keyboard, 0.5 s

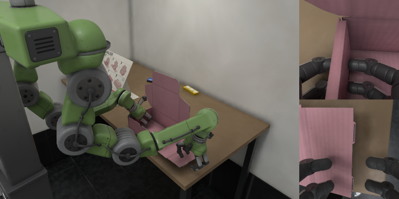R 169 718 752, -14 97 19, 59 24 -77, 44, tips 18 -30 130, 18 30 130, -18 30 131, -18 -30 131. L -14 747 1100, 48 79 37, 63 -2 -78, 5, tips 18 4 128, 18 -16 130, -18 -16 130, -18 5 128. Base. Camera 1541, 0 49 87, 100 0 0

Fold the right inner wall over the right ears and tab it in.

R> a25 r1 w16 i1 e1 j1 L> a1 r1 w1 k5 l4 x5
